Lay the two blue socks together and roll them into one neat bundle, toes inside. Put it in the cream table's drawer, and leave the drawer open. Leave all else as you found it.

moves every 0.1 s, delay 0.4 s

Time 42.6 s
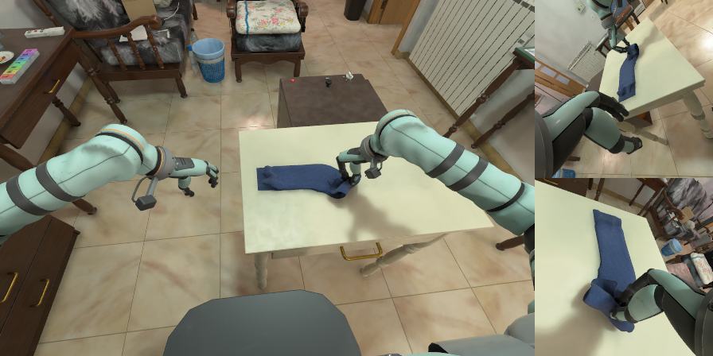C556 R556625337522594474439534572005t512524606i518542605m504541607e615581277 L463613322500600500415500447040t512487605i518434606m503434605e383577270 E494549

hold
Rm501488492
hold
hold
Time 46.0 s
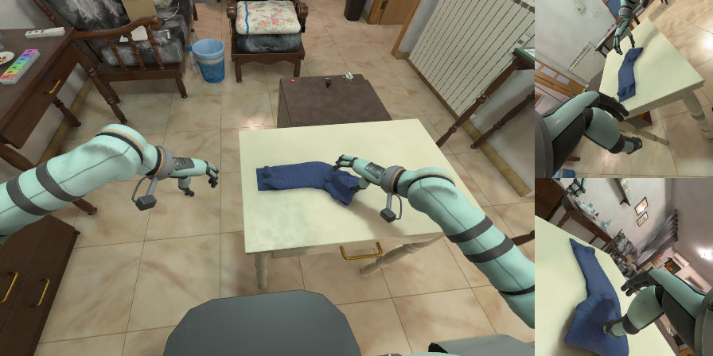C556 R555624336477593529443462573058t513504604i517575605m503575605e615599244 L463613323500600500415500447040t512487605i518434606m503434605e383577270 E494549

R511506495499500499500
hold
R500499499500500500500
hold
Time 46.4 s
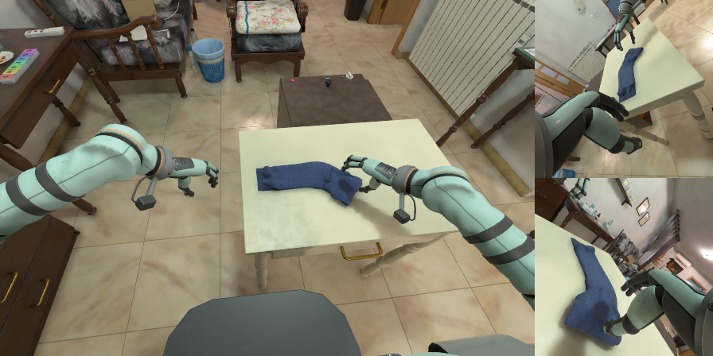C556 R561623334477593528441464572058t513504604i517575605m503575605e620593241 L463613322500600500415500447040t512487605i518434606m503434605e383577270 E494549

hold
hold
hold
R497506500500498500500t500506500i500494500m500495500
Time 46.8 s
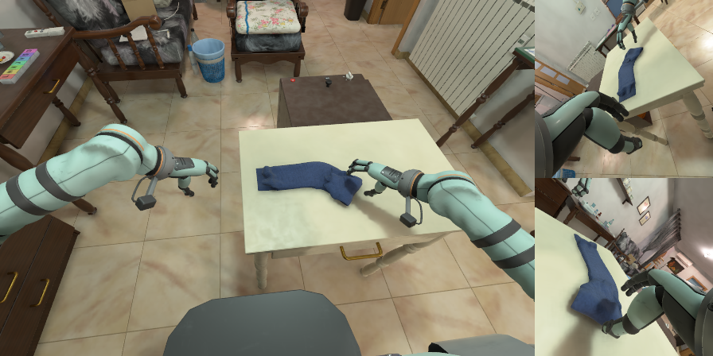C556 R564624333477593528441464572058t513504604i517575605m503575605e621592240 L463613322500600500415500447040t512487605i518434606m503434605e383577270 E494549

R495513500500496500500
R495515499500496500500t500506500m500495500
R495514499500496500500t500505500i500495500m500495500
R497509500500497500500t500505500i500495500m500495500
R498504500i500495500m500495500
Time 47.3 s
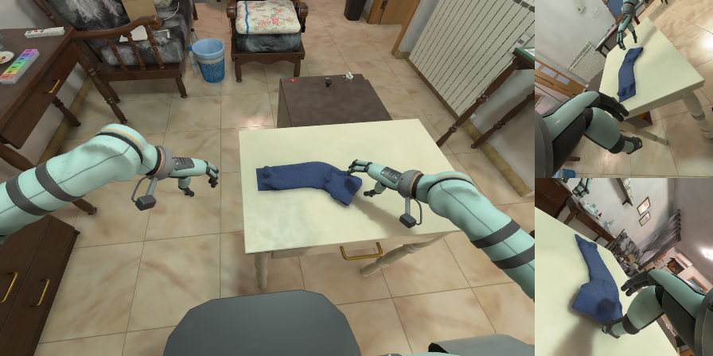C556 R563626333477593527440464572056t513505604i517574605m503574605e621592240 L463613322500600500415500447040t512487605i518434606m503434605e383577270 E494549

Rt500504500i500495500m500495500
R499500499t500504500i500495500m500495500
R499501499i500495500m500495500
Rt500503500i500495500m500495500
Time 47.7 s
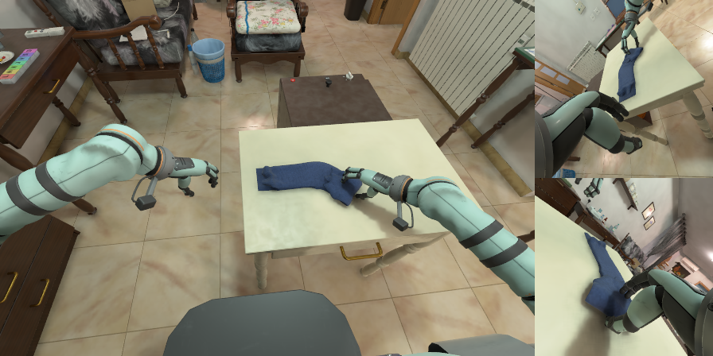C556 R561632333475593526436464568042t513512604i517567605m503567605e620594242 L463613322500600500415500447040t512487605i518434606m503434605e383577270 E494549

Rt500503500i500496500m500495500
R499501500t500503500i501495500m500495500
Rt500503500i501495500m500495500
R499501500t500503500i500495500m500495500
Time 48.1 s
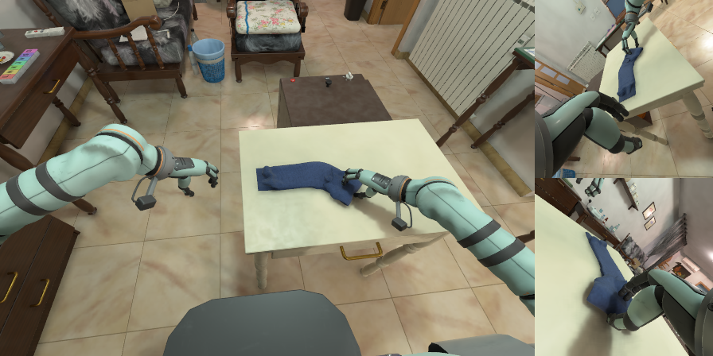C556 R561633333475593526436464568031t513517604i517560605m503561605e619594242 L463613322500600500415500447040t512487605i518434606m503434605e383577270 E494549

Ri500495500m500495500
Rt500503501i500495500m500495500
R500501499500500499500i500495500m500495500
R501499498498500498500t500503501i500495500m500495500
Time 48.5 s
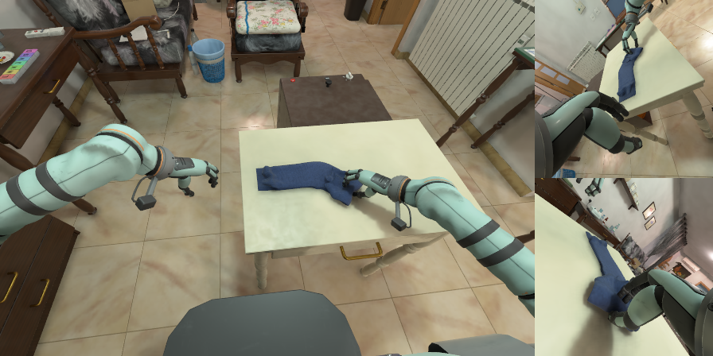C556 R561633333475594526436465568023t513520604i518555605m503556605e619594242 L463613323500600500415500447040t512487605i518434606m503434605e383577270 E494549

R505491495492500493500t499504500i500494500m500494500e507488509
R509483492486500486500t500505500i500494500m500494500e514474520
R506481495483499482500t500506499i500493499m500494499e513468536
R499483502481498481500t500506500i500492498m500494499e505470550
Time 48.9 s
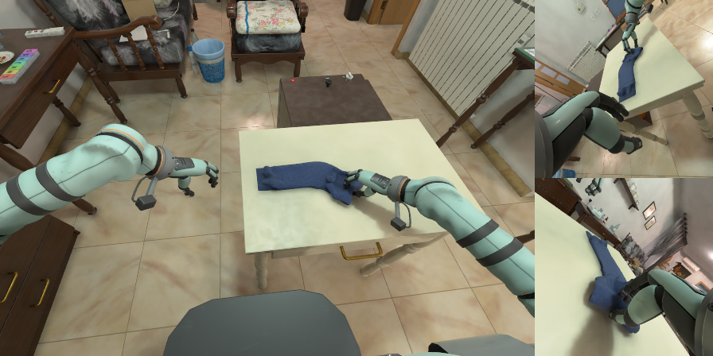C556 R561633333476594525436465568014t513524604i518550606m503550606e619594242 L463613323500600500415500447040t512487605i518434606m503434605e383577270 E494549

R490486512480496480500t500507500m500493499e491477564
R483489520480494479500t501509498i499494498m500497498e476484572
R479494521482491478500t502524492i497486494m501492496
R477498517484487478500t504536484i496478489m501488493
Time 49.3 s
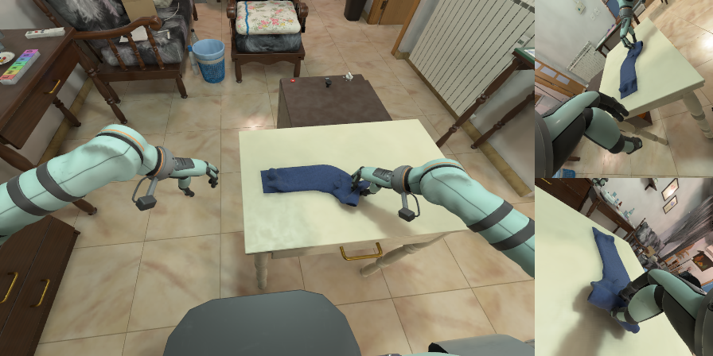C556 R564629331493600507431490572007t513526605i518546606m503545606e624585251 L463614323500600500415500447040t512487605i518434606m503434605e383577270 E494549

R476503513487483478500t505539480i495476486m501486492
R476507509489480479500i494478488
R476510507489479479500i495478487m500487493
R478510507490481480500
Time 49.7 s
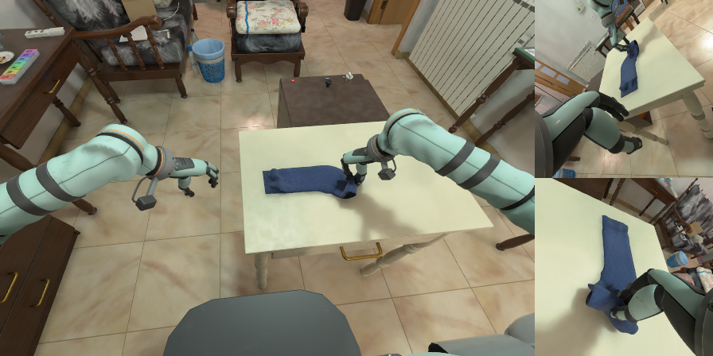C556 R558625337530592476429538559004t513525606i521542605m504543606e611576286 L463614322500600500415500447040t512487605i518434606m503434605e383577270 E494549

R486506504494488488500
Rt504541480i496478487m501487493
hold
hold
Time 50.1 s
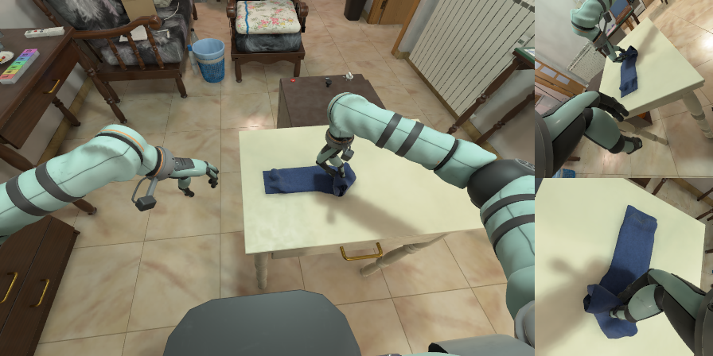C556 R550628342561575473432566532003t513525606i518540605m504541605e595575300 L463613322500600500415500447040t512487605i518434606m503434605e383577270 E494549

Rt504541479
hold
R500498499t503537484i497482490m501492495
Rt500515495i500502499m500509500
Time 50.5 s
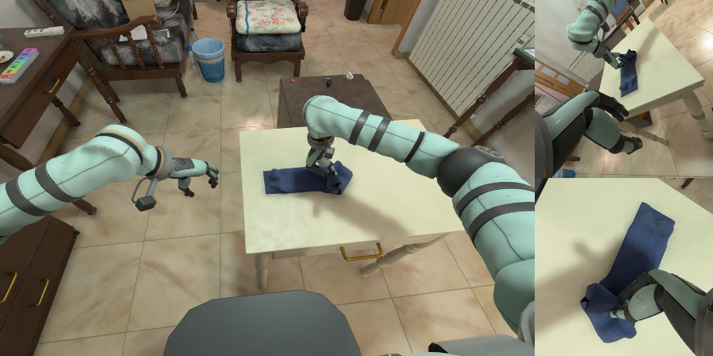C556 R547630343571566476437575521003t513525606i518540605m503540606e587575305 L463613322500600500415500447040t512487605i518434606m503434605e383577270 E494549

R501497498t499488499i501526502m500527501
R502497498t499478498i501532501m499536500
R502497499t500472498i499528499m500529498
R502497499t500483499i498518498m500515498
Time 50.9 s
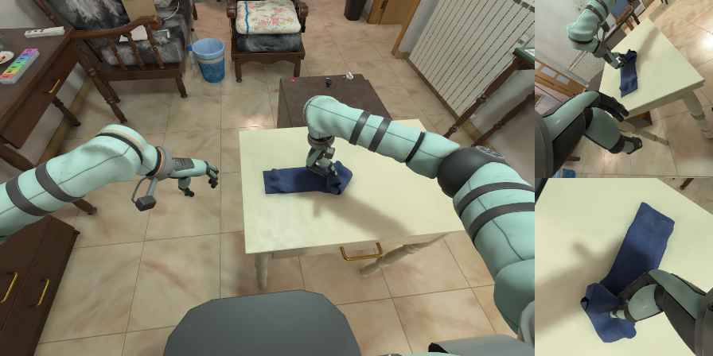C556 R547630343571567476437575521003t513525606i518540605m503540606e587575305 L463614322500600500415500447040t512487605i518434606m503434605e383577270 E494549

R498496500t500494499m500510498
R493494502i499507499m500508499
R490491503501500501500t500501500m500507500
R490488502503502504500
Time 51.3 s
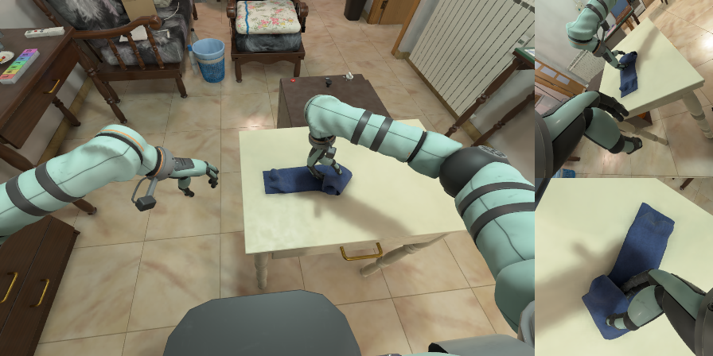C556 R547629343571567476437574521046t513509605i519568607m503568606e588575305 L463613322500600500415500447040t512487605i518434606m503434605e383577270 E494549

R495485499507505510500i500499500m500500501
R504483496512508518500m500497501e532506481
R512483494515511523500i501498501m500496501e544511469
R515486493516512525500m500497500e546514461
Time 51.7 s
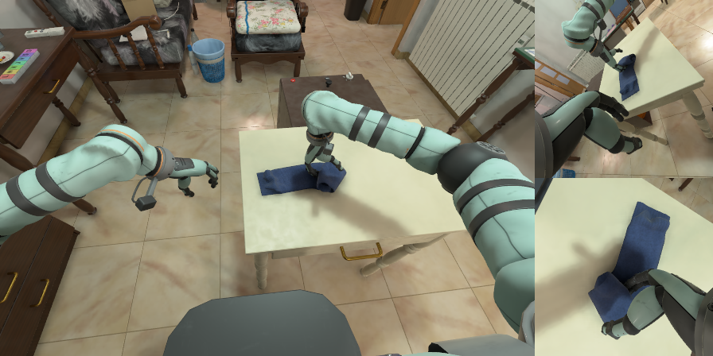C556 R544626344569568477436573522062t513503604i517577605m503579604e587573306 L463614322500600500415500447040t512487605i518434606m503434605e383577270 E494549

R515492493517513526500e543518453
R515498493517513527500i500499500e537522446
R514502492518512527500
R514506492518512526500
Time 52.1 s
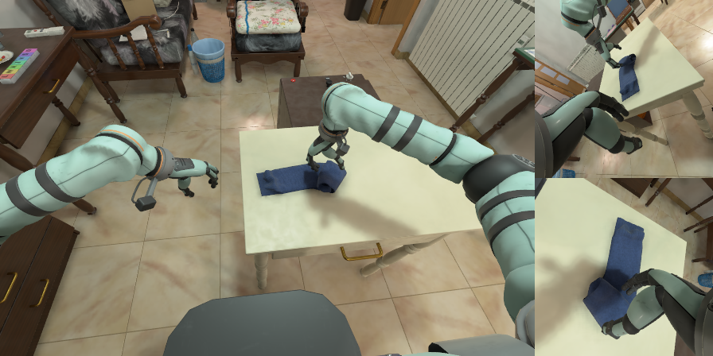C556 R545620343545588484423547543060t513503604i518576605m503576605e604577293 L463613322500600500415500447040t512487605i518434606m503434605e383577270 E494549

R515508492518513526500
R515510492518513526500
R512508493514510520500e494528448
R506504496507505509500
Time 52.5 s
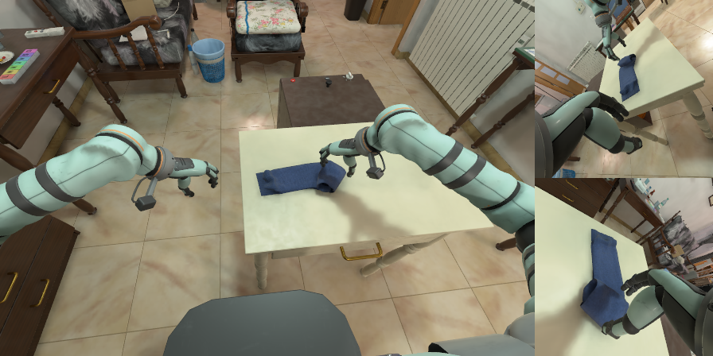C556 R549620341510600502422506563059t513503604i518575605m503575605e615584275 L463613322500600500415500447040t512487605i518434606m503434605e383577270 E494549

hold
R500500500
hold
R499503500500498501500t500506500i500495500m500495500
